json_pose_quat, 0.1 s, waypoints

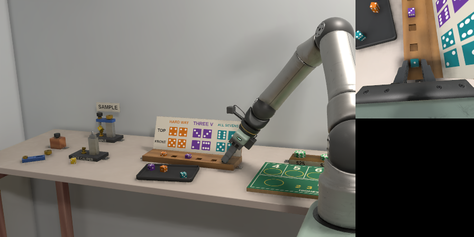R 486 -452 838, 59 0 -81, 0 -100 0, 28. Base. Camera -42 1052 1374, 41 -88 -24, -91 -41 -5
{"arm": {"position": [0.486, -0.452, 0.838], "rotation": [0.000, 0.951, 0.002, 0.310], "gripper": 0.028}, "base": [0.000, 0.000, 0.000]}

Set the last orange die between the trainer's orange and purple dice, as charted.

{"arm": {"position": [0.486, -0.452, 0.853], "rotation": [0.002, 0.951, 0.003, 0.308]}, "base": [0.001, 0.000, 0.000]}
